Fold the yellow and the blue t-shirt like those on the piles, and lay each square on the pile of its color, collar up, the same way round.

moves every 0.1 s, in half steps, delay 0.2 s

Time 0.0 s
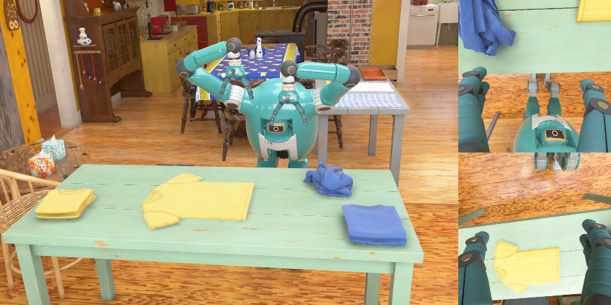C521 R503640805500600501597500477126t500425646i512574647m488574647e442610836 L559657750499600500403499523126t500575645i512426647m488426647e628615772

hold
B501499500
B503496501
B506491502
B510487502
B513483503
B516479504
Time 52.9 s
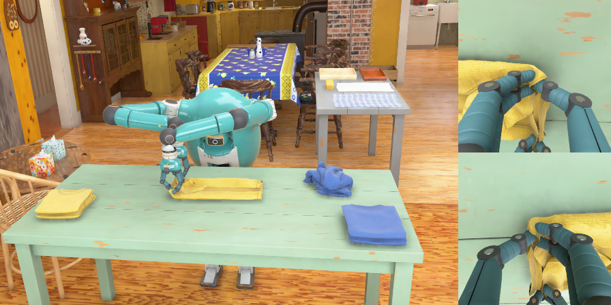C521 R437711741498600501599502485000t500494643i512508644m488508644e367645762 L433711705498600501401498515000t500506643i512493644m488493644e504646730

R538460495501500504500 L538462495502500503500
R538462495501500504500 L538462495501500504500
R538464495501500504500e542472480 L537462493501500504500
R538462495 L537462493
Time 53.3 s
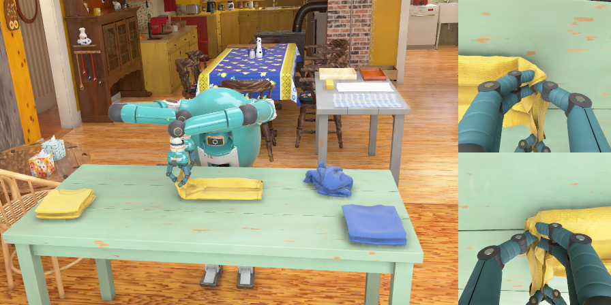C521 R444702740494600502599506485000t500494643i512507645m488508645e375640756 L440702704494600502401494515000t500506643i512493644m488493644e514641728

R540464494501500504500 L540464494502500503500
R541466496501500504500 L541466496501500504500
R543466494501500504500 L543466494501500504500
R543464494501500504500 L541464493502500503500
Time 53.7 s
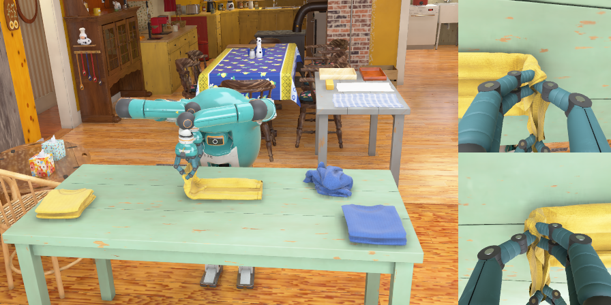C521 R452694738491600502598509485000t500494643i512507645m488507645e385635752 L449694703491600502402491515000t500506643i512493644m488493644e524636727

R543464494501500504500 L541464493502500503500
R545464495501500504500 L544464493501500504500
R547466494 L547466494501500504500
R545470495501500504500e554476496 L547470494501500504500
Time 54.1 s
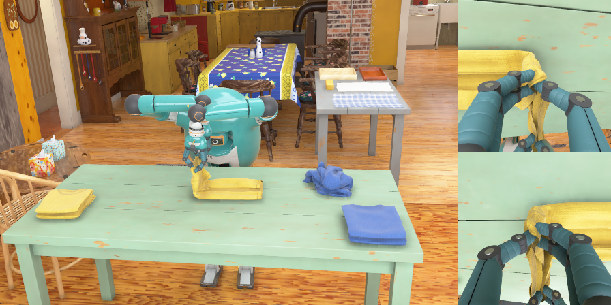C521 R462686737487599503598513485000t500494643i512507645m488507645e396631749 L458686701488599503402487515000t500506643i512493644m488493644e535633727

R545478495501500504500 L544478493501500504500
R547488494501500504500 L544488493502500503500e545496508
R546500492501500504500 L547500494502500503500e547498508
R547510494 L547510494501500504500
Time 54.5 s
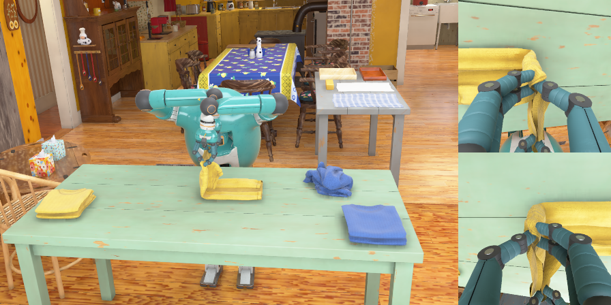C521 R472680736484599503598516485000t500494643i512507645m488507645e408626747 L468679700484599502402484515000t500506643i512493644m488493644e546631728

R547520494500500503500 L549520493
R547526494500500503500 L549526493502500503500
R547532494501500504500 L547532494501500504500
R547534494 L547534494501500504500
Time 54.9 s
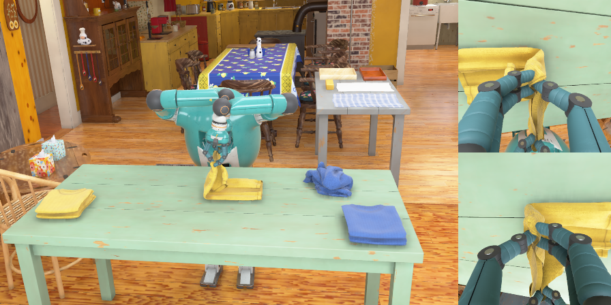C521 R482681735481598504597519486000t500494643i512507645m488507645e420627746 L479681699481598503403481515000t500506643i512493644m488493644e556632730

R547534494500500503500 L546534492
R544534493500500503500 L544532493501500502500
R543534494500500503500 L543532494501500502500
R541532496e550516504 L541534496500500503500
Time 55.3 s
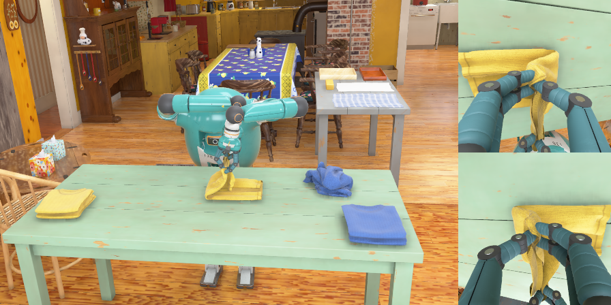C521 R493689733478598504596522486000t500494643i512507645m488507645e432631745 L489688697478598504404478515000t500506643i512493644m488493644e566637732

R541534496e543516506 L541536496500500503500
R538536495500500503500 L538536495
R538538495 L538538495501500502500
R538538495 L538538495e528508515
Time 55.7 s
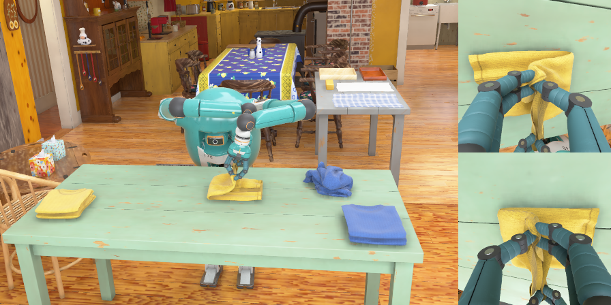C521 R502696732477597504596524486000t500494643i512507645m488507645e443636746 L498696696476597504404476515000t500506643i512493644m488493644e575640735

R535534495501500502500 L535534495501500502500
R531530495 L531530495
R527526496 L529528496
R523524498 L525524497
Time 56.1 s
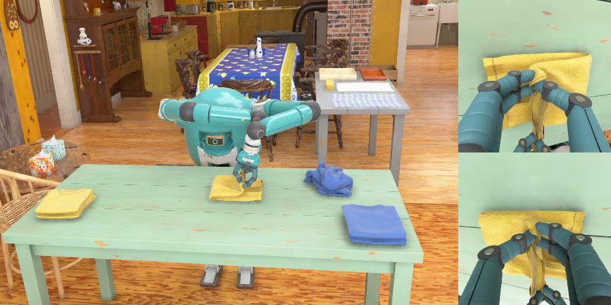C521 R510704731475597505596526485000t500494643i512507645m488507645e454642748 L507704695475597505404475515000t500506643i512493644m488493644e580643738

R520520498 L520520498498500501500
R516516498 L516516498
R512514499 L510512497500500500500
R509510499 L508508497
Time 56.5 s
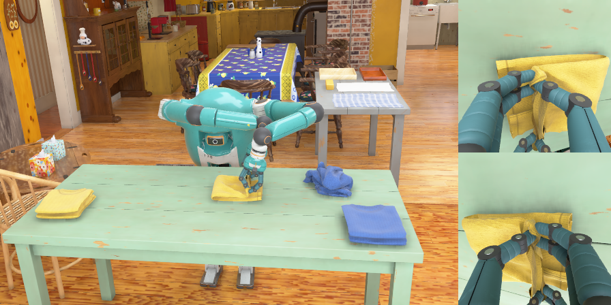C521 R516710731475597505595526486000t500494643i512507645m488507645e460646751 L512709694475597504404474515000t500506643i512493644m488493644e584645740

L504504499
hold
hold
hold
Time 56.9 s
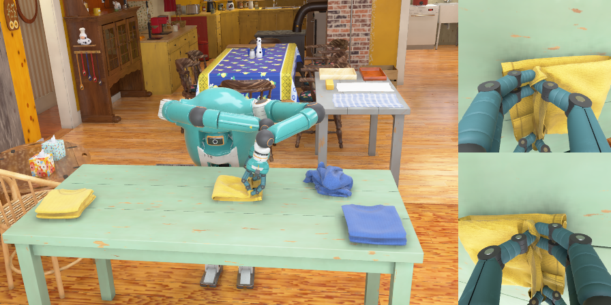C521 R518712730475597505595526486000t500494643i512507645m488507645e463648752 L514711694475597504404474515000t500506643i512493644m488493644e585646740

R502500499498498501500t500515492i500488495m500488495 L502500499t500486492i500511495m500511495
R504500499t500506497i500496498m500495498 L504500499t500495498i500503499m500503499
R507498500t500494501i500505501m500505501 L507500500t500507502i500494502m500494502
R507498500t500491502i500507502m500507502 L507498500498500501500t500510502i500491502m500492502
R507498500t500486502i500512502m500512502 L506498498t500515502i500487502m500488502
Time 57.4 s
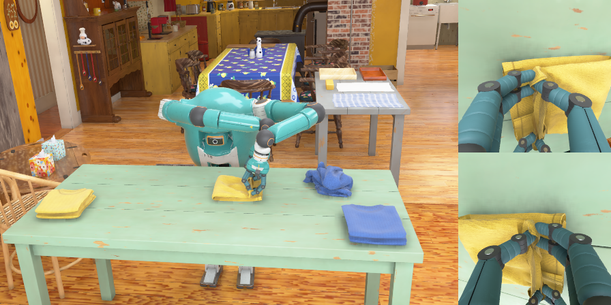C521 R518712730474597504596526486000t500493643i512508645m488508645e463648752 L515711694475597504404474515000t500506643i512493645m488493644e585646741

R506498498t500491502i500507501m500507501 L506498498t500508502i500493501m500493501
R506498498t500492500i500508500m500508500 L507498500t500508501i500493501m500493501
R509498499499500498500t500497500i500503500m500504500 L509498499t500504500i500496500m500496500
R512496499498500494500t500495500i500505500m500506500 L510496497499500496500t500505500i500495500m500495500
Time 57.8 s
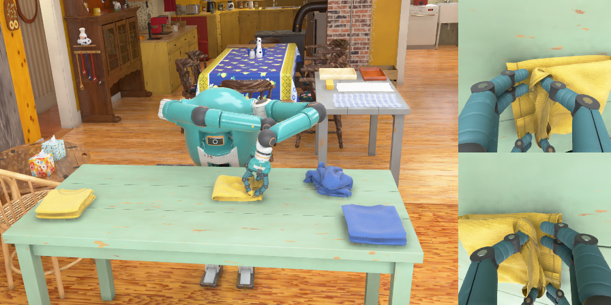C521 R520711730474596504595526486018t500482645i512517647m488517647e465648754 L516711694474597504405474515019t500519645i512483647m488483646e586646741

R514494500499500491500i500504500 L515494497499500491500t500503500
R515490497497500490500t500495500i500506500m500505500 L515490497499500488500t500505500i500495500m500495500
R519488496497500490500i500504500 L518488497499500488500t500503500
R519486496497500490500t500495500i500505500m500505500 L518486497499500488500t500505500i500495500m500494500
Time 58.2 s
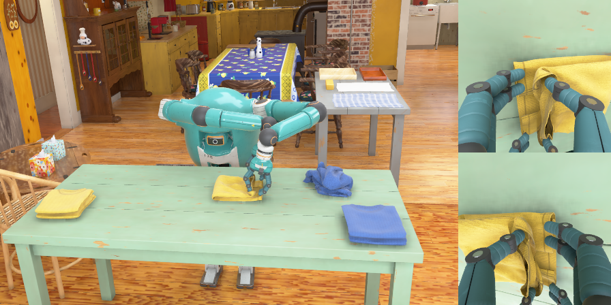C521 R522710730478597503596523486028t500477645i512522647m488522647e465648754 L519710693477597503404477515028t500524646i512478647m488478647e587645742

R518486497499500488500 L519484496498498487500t500503500m500496500
R515482497499500488500t500495500i500505500m500505500 L516482498496500488500t500505500i500495500m500495500
R513478498497500490500e492480499 L513478498497500490500
R512476499496500488500t500495500i500505500m500505500 L510476497499500488500t500505500i500495500m500495500
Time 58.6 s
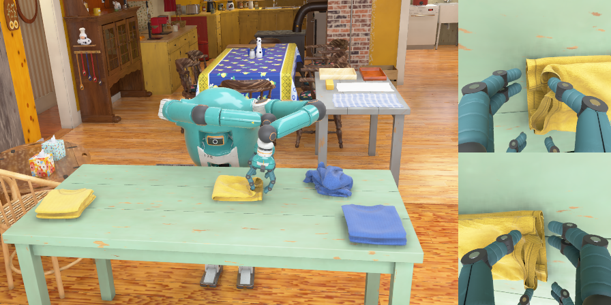C521 R527707729487599502598513486039t500471645i512528647m488528647e464646753 L523706693488599502402488514039t500529646i512473647m488472647e586643742

R507476500499500488500 L506476498499500488500m500497500
R503480498499500488500t500495500i500505500m500505500 L503480500499500488500t500505500i500495500m500495500
R502484499497500490500 L503484500497500490500
R500492500500500493500
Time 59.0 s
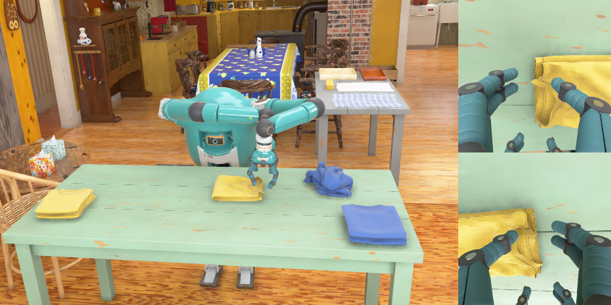C521 R529702729495600500599505485048t500467645i512532647m488532647e462643752 L525702692495600501401495515048t500533646i512468647m488468647e584641741

L500498500
hold
hold
R488504501 L490506503m500499500
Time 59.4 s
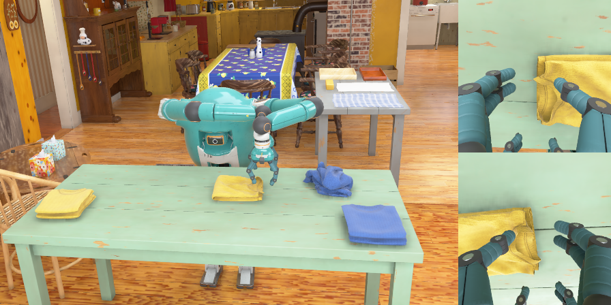C521 R530700729500600500599500485054t500464645i512535647m488535647e458642751 L526700692500600500401500515054t500536646i512465647m488465647e583640741

R475510503500498503500t500499500i500501500m500501500 L477512506501498502500t500501500i500498500
R467518501501496504500 L471518508
R468522503501496504500t500498500i500502500m500502500 L471524508501496502500t500502500m500499500
R478528503i500501500 L480530507t500501500
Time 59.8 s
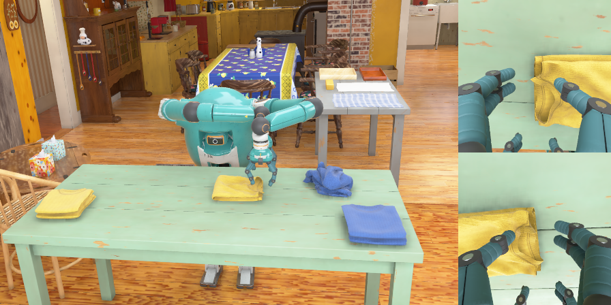C521 R527701729499600500599501486055t500464645i512535647m488535647e456642749 L524701693499600500401499514055t500537646i512465647m488464647e582640740

R488532501501498502500t500499500m500501500 L490532503500498503500m500499500
R496536498e498512497 L497534502e499506498
R500538500500500500500 L500536500500500500500
R500534500499500498500 L500532500
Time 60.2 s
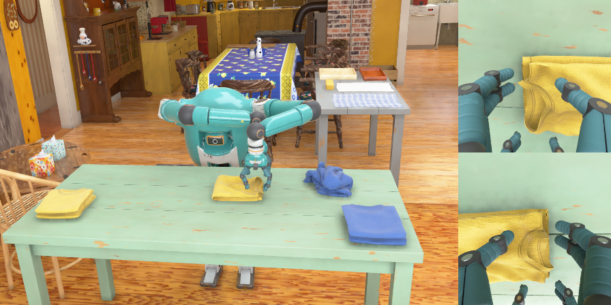C521 R522707729497600500599503488058t500462645i512536647m488537647e451644747 L519707694498600500401498512057t500538646i512463647m488464647e580643738

R500528500 L500526500
R500516500 L500514500
hold
hold
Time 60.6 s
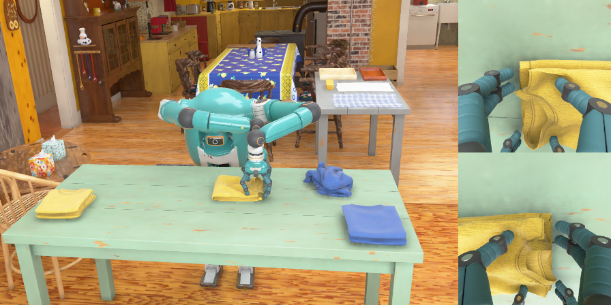C521 R522715729498600500599502488058t500462645i512536647m488537647e451648746 L519714694498600500401498512057t500538646i512463647m488464647e580644737

hold
R500502500 L500502500
R500504500 L500506500
R500506500 L500508500
R500508500 L500510500
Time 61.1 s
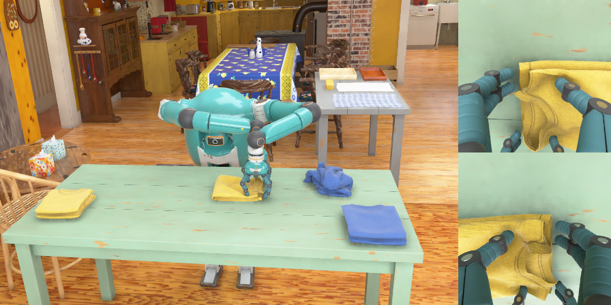C521 R522716729498600500599502488058t500462645i512536647m488537647e451648746 L519715694498600500401498512057t500538646i512463647m488464647e580645737

R500508500 L500510500t500501500
R500508500 L500508500500500497500
hold
hold
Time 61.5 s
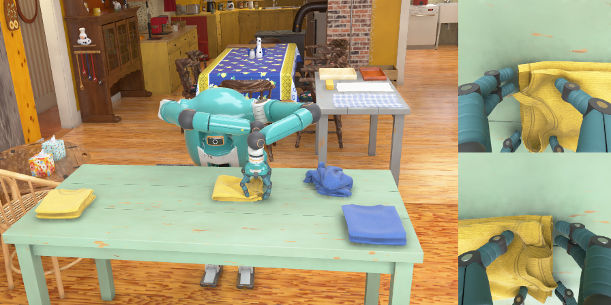C521 R522717729497600500599502488058t500462645i512536647m488537647e451649746 L519716694497600500401497512057t500537645i512463647m488464647e580645737

L503508500
R500506500
R500508500
L500510500
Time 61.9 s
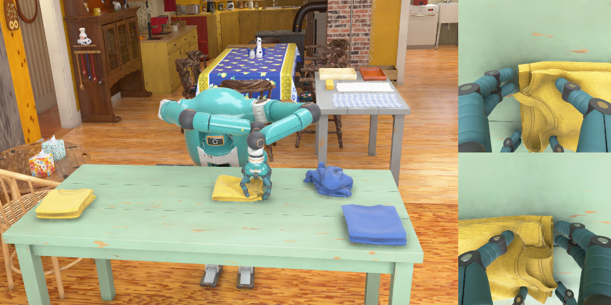C521 R522717729497600500599503488057t500462645i512536647m488537647e451649746 L519716694498600500401498512057t500538645i512463647m488464647e580645737

Rt500502500i500498500m500498500 Lt500498501i500502500m500502500
R502506499t500507499i500494499m500494499 Lt500493499i500506499m500506499
Rt500501500i500499500m500499500 L503508500t500499501i500501500m500501500
Rt500510499i500493499m500493499 L503508500t500491499i500507499m500506499
Rt500519497i500487498m500487498 Lt500498500i500501500m500501500
Rt500524494i500483496m500483496 Lt500495500i500504500m500504500
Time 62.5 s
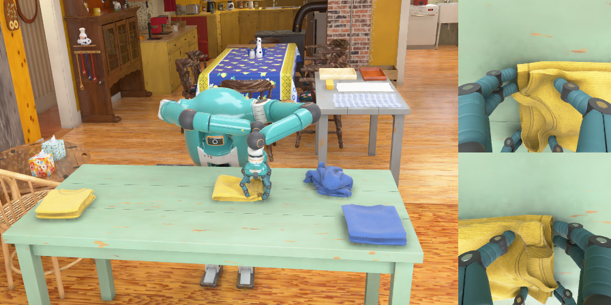C521 R521717729497600500599503488052t500464645i512533646m488533646e451649746 L518716694497600500401497512052t500536645i512467646m488467646e580645737

Rt500518496i500487498m500487498 L504510499t500490499i500508499m500508499
R500506500t500508499
R500506500t500500502i500498501m500498501 Lt500492499i500506499
Rt500498503m500501502 Lm500503500
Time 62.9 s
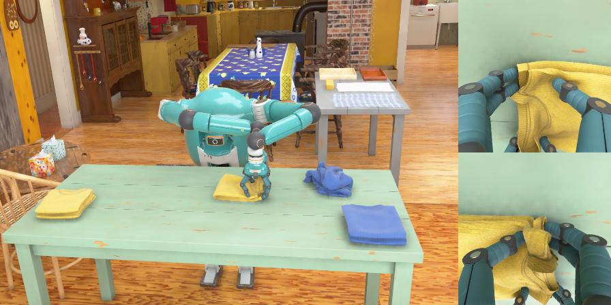C521 R522717729497600500599503488019t500483641i512520644m488520644e451649746 L518716694497600500401497512045t500533645i512470646m488471646e580645737

Rt500497503i500500502 Lt500498501m500501501
R502508499t500496502i500500501 Lt500499501i500500501m500500501
Rt500495502i500501501m500502501 Lt500500501i500499501m500499501
R500508500t500492503i500505501m500505501 Lt500501501i500497501m500497501
Rt500487503i500509501m500509501 Lt500503501i500495501m500495501
Rt500486503i500510501m500510501 Lt500504501i500495500m500495500
